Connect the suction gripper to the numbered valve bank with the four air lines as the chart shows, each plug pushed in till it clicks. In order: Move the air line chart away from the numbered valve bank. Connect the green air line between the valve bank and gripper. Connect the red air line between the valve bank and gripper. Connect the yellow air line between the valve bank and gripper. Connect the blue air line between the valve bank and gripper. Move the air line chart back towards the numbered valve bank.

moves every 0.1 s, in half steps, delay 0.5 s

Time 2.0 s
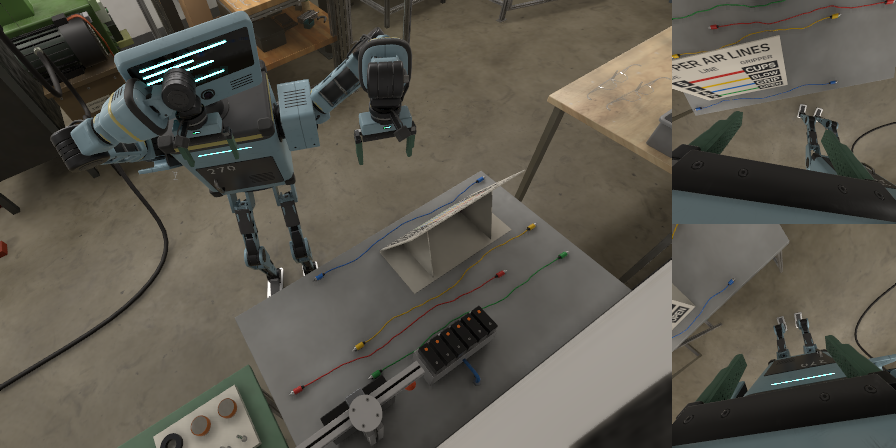C554 R403672428500600501401501487110e331643418 L515669419500600500401500486110e514642490

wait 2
L504500502500498500500
L510500507499494497500
L514500512499488497500
L518500517499484497500e499496520
L524500522498480495500e496494525
L531498528498478492500e497496530
L535500532498474492500e500498534
L539502537497468494500e500498538
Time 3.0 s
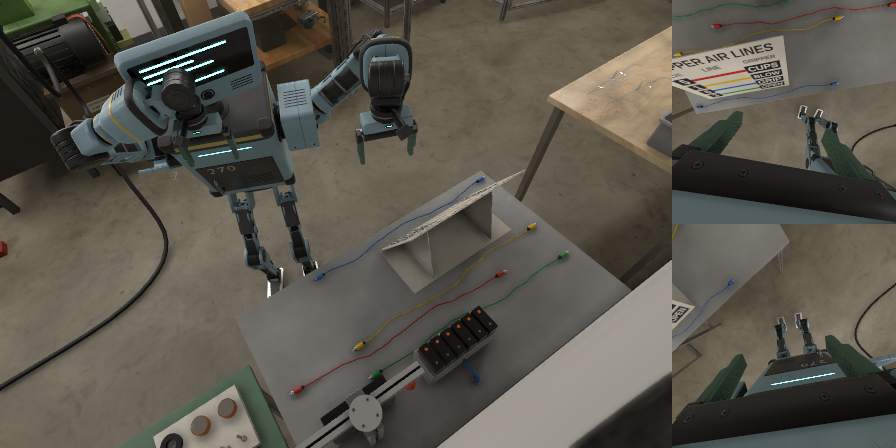C554 R403672428500600501401501487110e331644418 L516669419501600500401501484110e514642491

L543506543497464494500e501502541
L546508550497462494500e501504546
L548510555497460494500e500506550
L550514559496458495500e499508552
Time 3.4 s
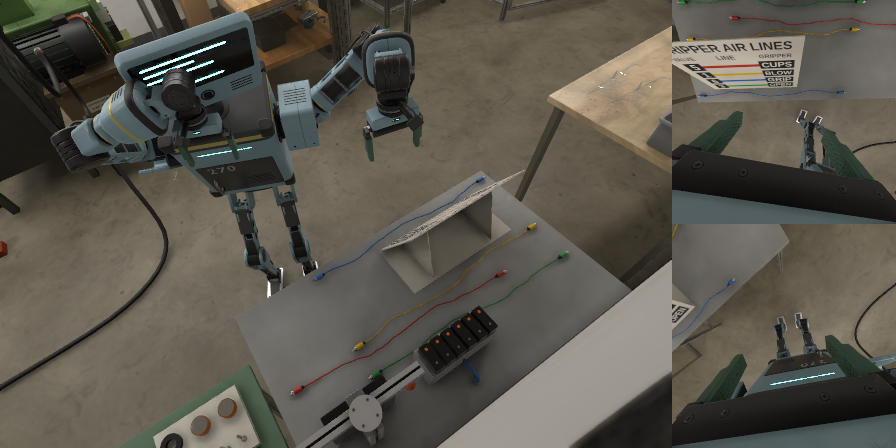C554 R403672428500600501401501487110e331644418 L521669424505600499405504470110e514642496

L551520561496456495500e500512555
L551524566495454497500e501516557
L549530569495452497500e500520559
L545538572494452499500e500526559
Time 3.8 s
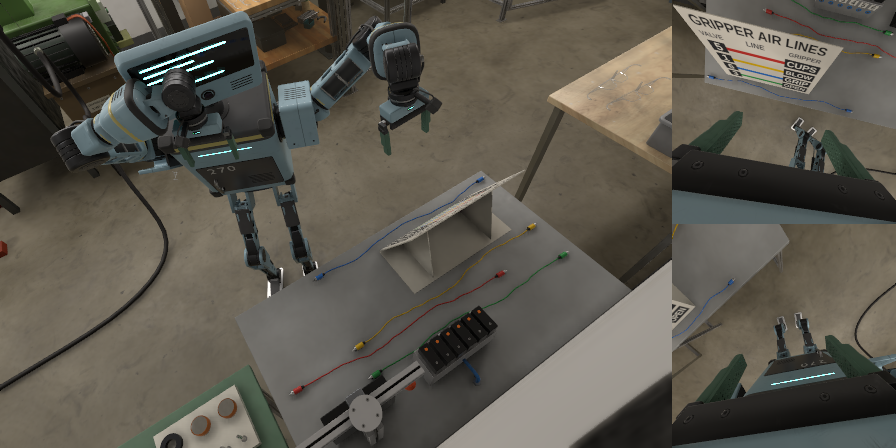C554 R403672428501600501401501487110e331644418 L531671435510599498418508443110e514642505

L541544572495452502500e500530559
L537550570494452503500e501534557
L534558568495452504500e500538555
L528564563495454504500e502544551
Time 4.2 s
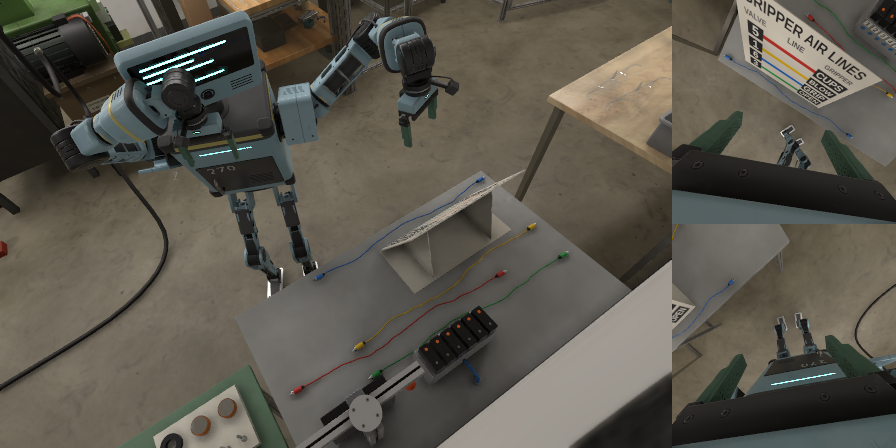C554 R403672428501600501401501487110e331643418 L542675448513599498442506419110e515645517

L522568557494458506500e501548548
L516574551495458509500e501550544
L509578546496460512500e503552540
L503576538496464512500e503552536
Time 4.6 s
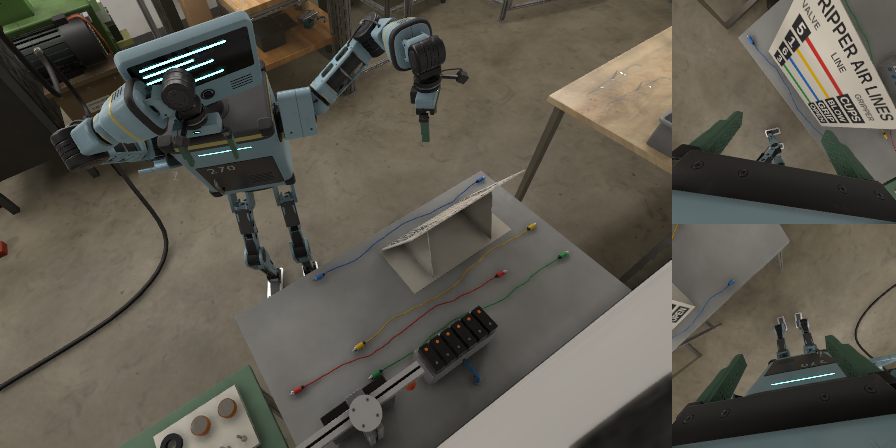C554 R403671428501600501401501487110e331643418 L550684462513599498470502405110e515652530

L497576530497466510500e503552533
L492578523497468510500e501554528
L489574517496472512500e501554523
L485570510496474512500e501552519
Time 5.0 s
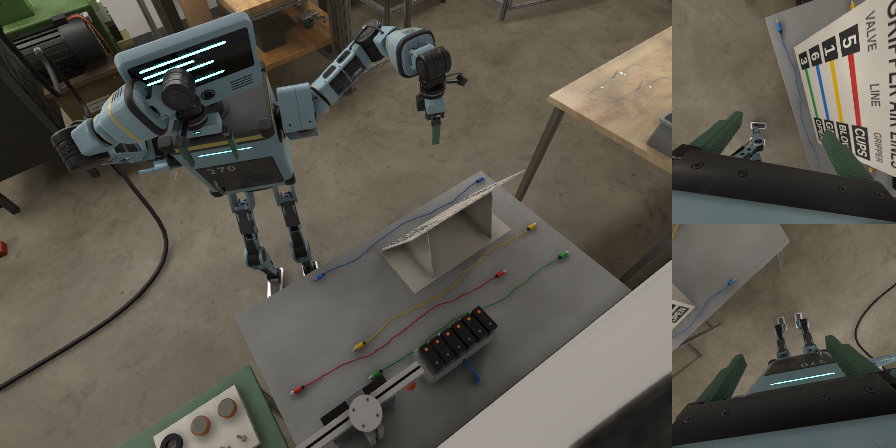C554 R403672428501600501401501487110e331644418 L555699474508600498504497400110e515662541

L482564504497476510500e503548515
L479560500499480511500e503546511
L479556498499482511500e502542508
L480550496497484510500e502540505
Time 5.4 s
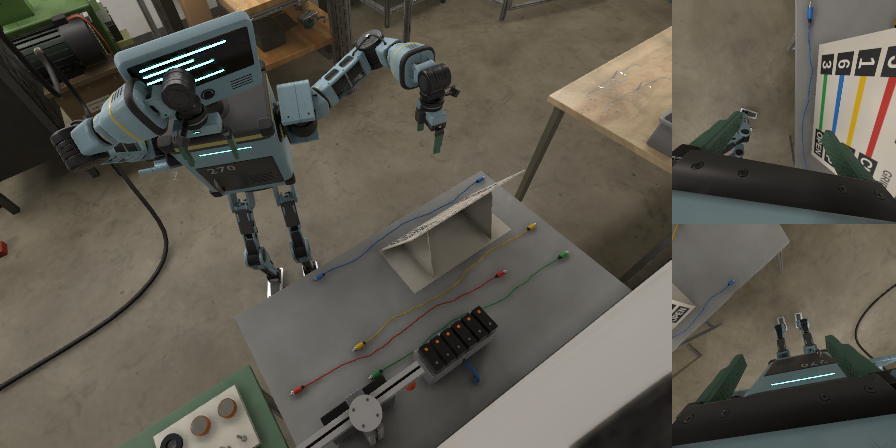C554 R403672428501600501401501487110e331643418 L554718481500600495532496405110e515674549

L480542494498488508500e502534505
L483536493499490506500e502528501
L484528492499490506500e502524501
L486522492500492504500e502522501
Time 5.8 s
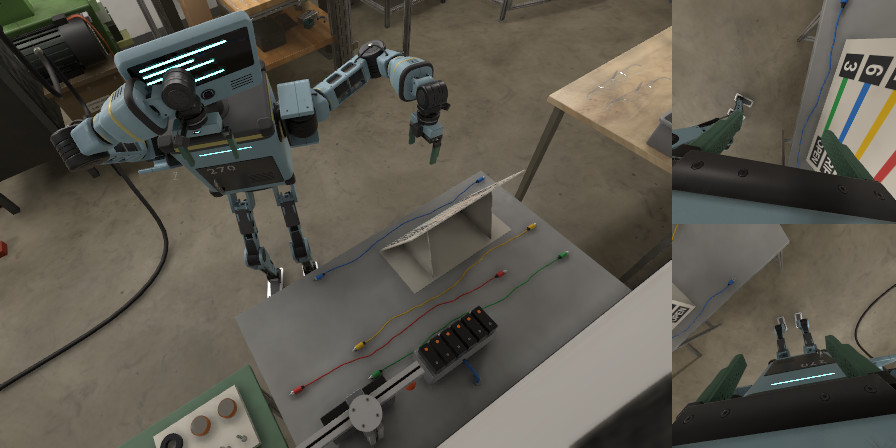C554 R403672428501600501401501487110e331643418 L550732482493599493548497412110e516684552

L491516495498496504500e499514502
L495512497499498502500e500508500
hold
L498500499
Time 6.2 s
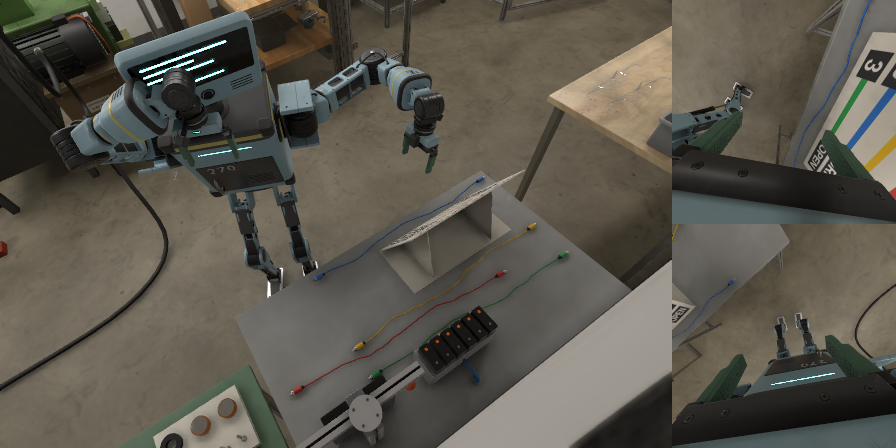C554 R403671428501600500401501487110e331643418 L547740481488599491555499417110e516692553

hold
hold
R498500499500500500460 L502500501500500500460
R490508497500504500460 L508500502500500500460
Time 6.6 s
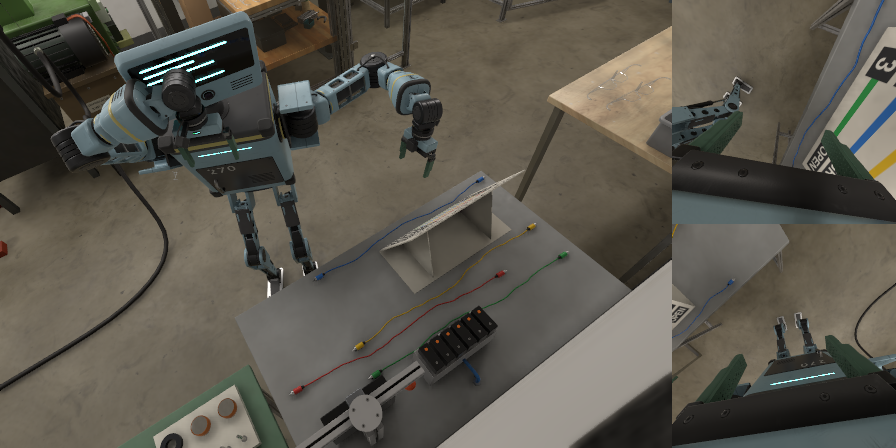C554 R403671428500600501401501487110e331644418 L544744479486599490559500419110e516695553

R479518493497508501460 L517500502500500500460
R460532485496516503460 L529500504500500500460
R443546479495522504460 L542500507500500500460
R427558475494528503467 L554500509500500500468
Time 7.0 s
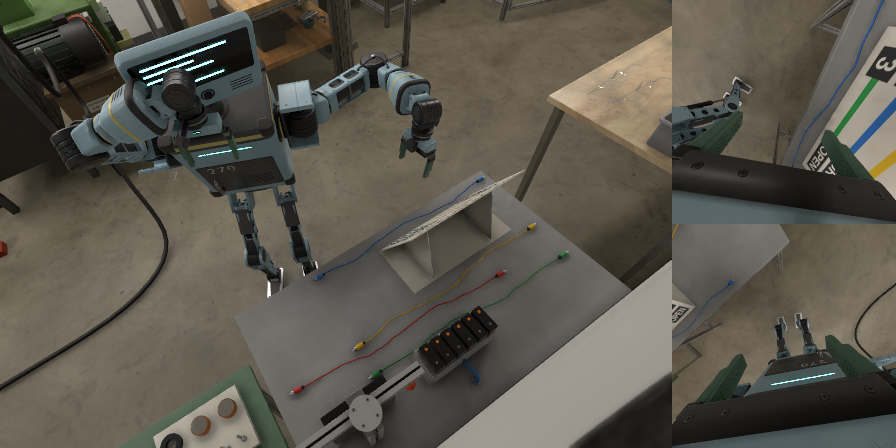C554 R403672428500600501401501487110e331644418 L544744479486599490559500419110e516695553

R418566472493532505500e416524496 L563500509e519504476
R414568470493532505500e415524502 L563500509e520506475
R416568471493532505500e418530504 L559500509e519504476
R416570471493532505500e420534505 L548500508
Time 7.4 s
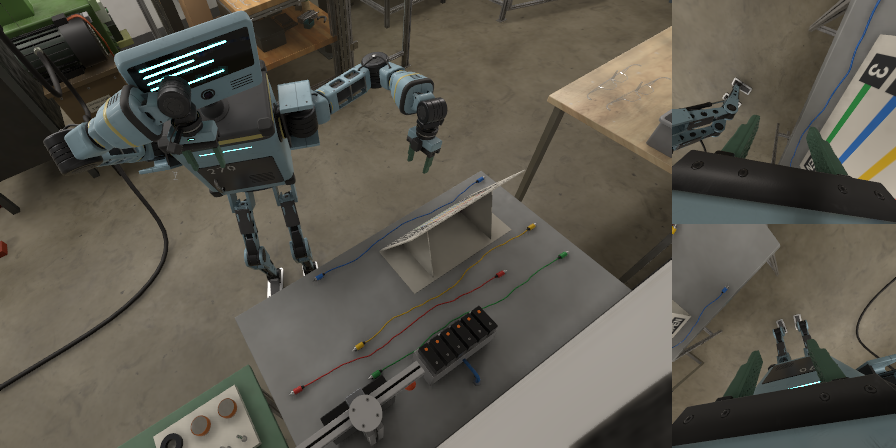C554 R396677426499600499400499496056e326645417 L549744480486598490559500419059e517695552

R414570470493532505500e423538509 L537500504
R414568470493532505500e424538514 L521500502
R414570470493534505500 L509500500
R415568473493534505500
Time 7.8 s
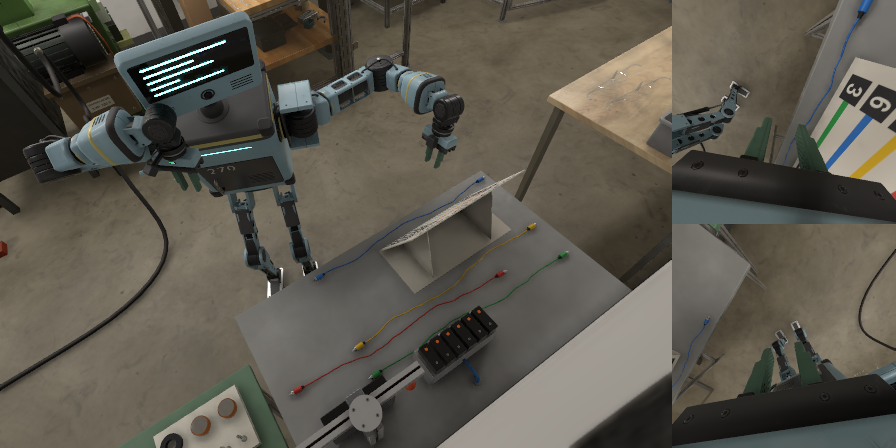C554 R379691420495600494402496519030e309650416 L562744482485598489559500419034e521695548

R415568473492532507500
R416570471492532507500
R416570471491534504500e437548532
R416568471491532504500e440548536
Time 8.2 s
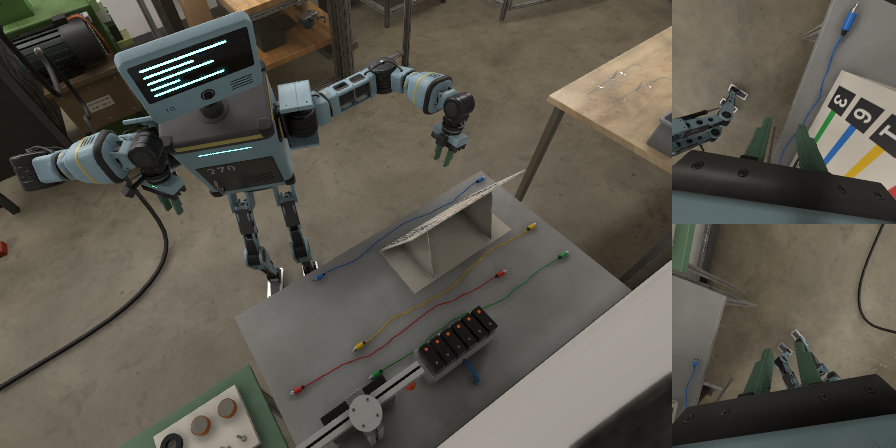C554 R363705414490599491408494540030e292658417 L569744483486598489559500419034e523696544

R415568473493532505500e441550539
R415568473493532505500e450550539
R416570471490534506500e451550540
R414570470490534506500e459548544
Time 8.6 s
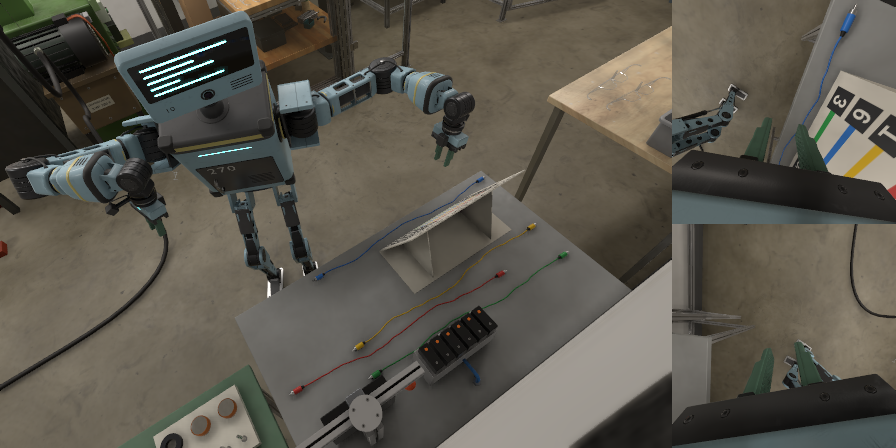C554 R342722407482598488423494564030e277669422 L569744483486598489559500419034e523696544

R416568471493532505500e465542540
R423560475493528505500
R436552479493524505500
R454538484494518503500 L502500501
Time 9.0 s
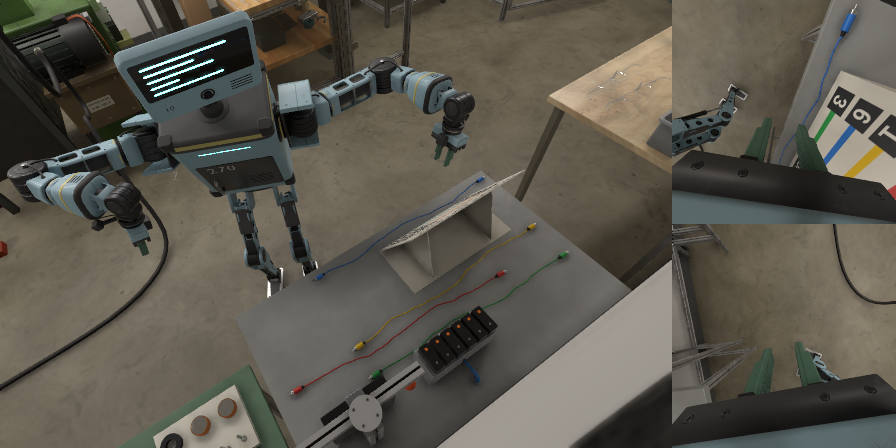C554 R323737401476596488442496581030e265680430 L569744483486598489559500419034e523696544

R472522489497512501500
R488510493
hold
R500500500499500502500
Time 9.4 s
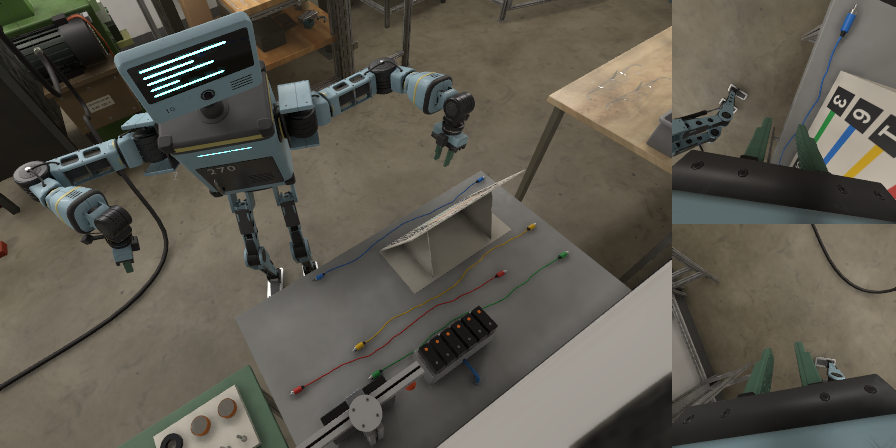C554 R306751395470595489462499592030e257690438 L569744483486598489559500419034e523696544

hold
hold
hold
B500501500
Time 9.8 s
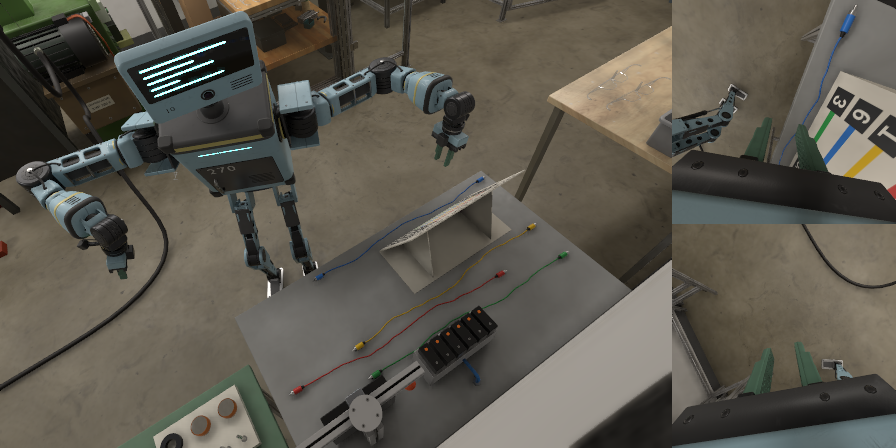C554 R301756394468594490469500595030e255693441 L569744483486598489559500419034e523696544

B500504499
B499507497
B499510496
B498513496
B498516495
B498519494
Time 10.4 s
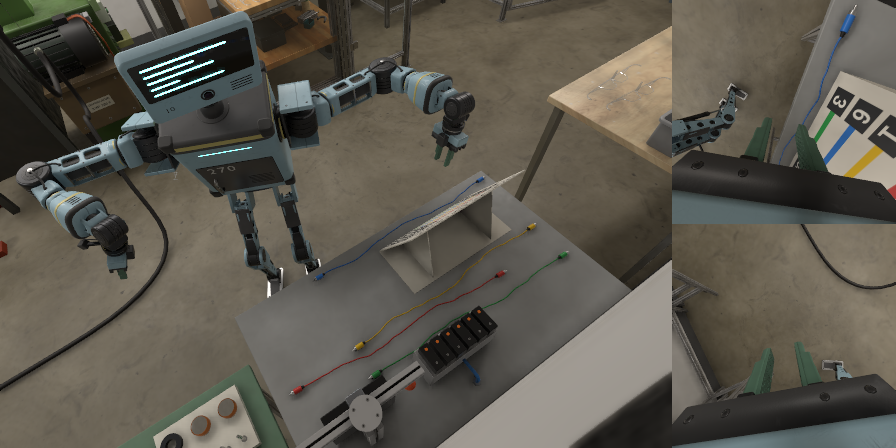C554 R301756394467594489469500595030e255693441 L569744483486598489559500419034e523696544

B498521493
B498524492
B497526492
B497528491
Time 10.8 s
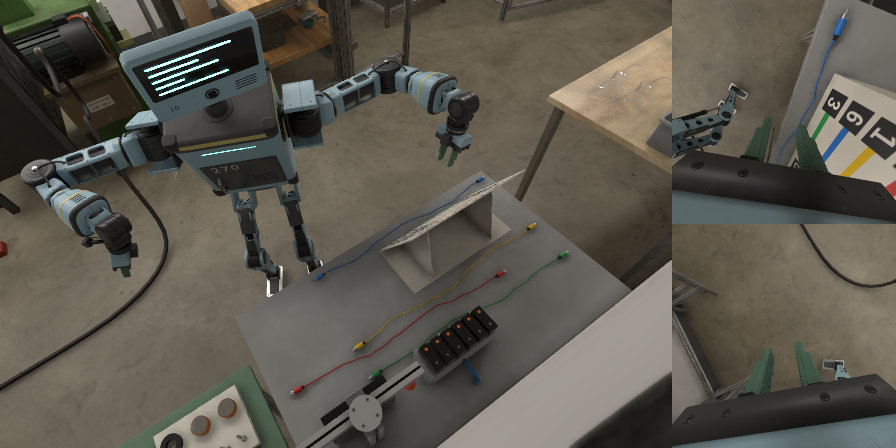C554 R304756396467594490470500595030e259693443 L573744482486598490558500418034e528696544

B497530490
B497532489
B496534489
B496535489
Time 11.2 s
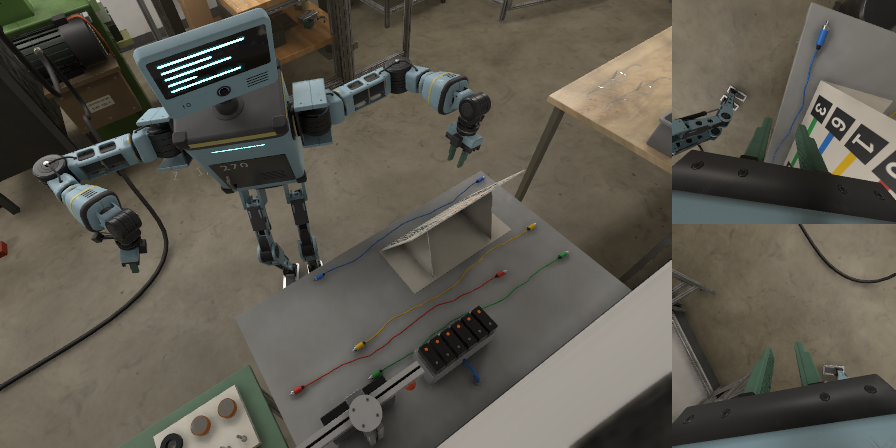C554 R309756399467594490472500596030e266693448 L580744481486598490556500417034e537696543

B496536488
B496537488
B496539487
B496539487
